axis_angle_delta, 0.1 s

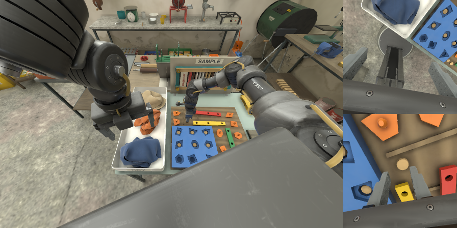R 517 -323 70, 0 0 -100, 87 -49 0, 36. L 317 19 480, 0 0 -100, 0 -100 0, 110. Camera 118 -28 789, 54 -22 -81, -38 -93 0

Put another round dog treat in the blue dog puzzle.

right position: 0.5 -0.3 0.1; rotation: 0.01 0.01 1.00 1.0
left position: 0.0 0.0 0.0
